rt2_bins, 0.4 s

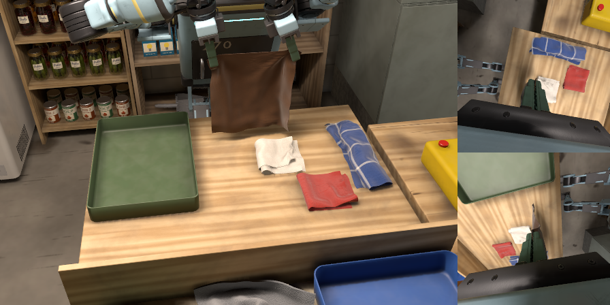R 435 -96 260, 1 16 -99, -100 0 -1, 2. L 438 113 261, -1 34 -94, 100 0 -1, 2. Base. Camera 1527 -199 832, -78 10 -62, 14 99 -1

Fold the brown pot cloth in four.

0 128 128 128 128 128 128 248 128 128 128 128 128 128 255 128 128 128
